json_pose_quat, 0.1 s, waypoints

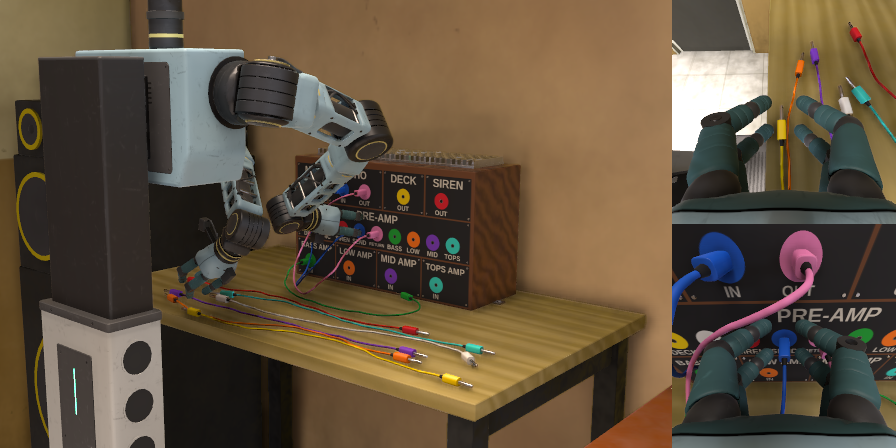R 577 19 157, 97 0 -22, 0 -100 -1, 24, tips 19 -20 131, 19 20 131, -19 20 132, -19 -20 131. L 200 121 68, 3 78 -63, 100 -3 0, 24, tips 19 20 131, 19 -21 131, -19 -20 131, -19 20 131. Base. Camera -915 -1268 511, 73 66 -18, 67 -75 0
{"right": {"position": [0.577, 0.019, 0.157], "rotation": [0.002, -0.782, 0.002, -0.623], "gripper": 0.024, "thumb": [0.019, -0.020, 0.131], "index": [0.019, 0.020, 0.131], "middle": [-0.019, 0.020, 0.132], "ring": [-0.019, -0.020, 0.131]}, "left": {"position": [0.200, 0.121, 0.068], "rotation": [0.300, -0.649, -0.627, -0.311], "gripper": 0.024, "thumb": [0.019, 0.020, 0.131], "index": [0.019, -0.021, 0.131], "middle": [-0.019, -0.020, 0.131], "ring": [-0.019, 0.020, 0.131]}, "base": [0.000, 0.000, 0.000]}

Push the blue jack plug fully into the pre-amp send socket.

{"right": {"position": [0.578, 0.020, 0.157], "rotation": [0.000, -0.785, 0.000, -0.619], "gripper": 0.025, "thumb": [0.018, -0.020, 0.131], "middle": [-0.019, 0.021, 0.131], "ring": [-0.019, -0.021, 0.131]}, "left": {"position": [0.196, 0.120, 0.064], "rotation": [0.298, -0.649, -0.629, -0.308], "gripper": 0.025, "thumb": [0.019, 0.021, 0.131], "ring": [-0.019, 0.020, 0.132]}}
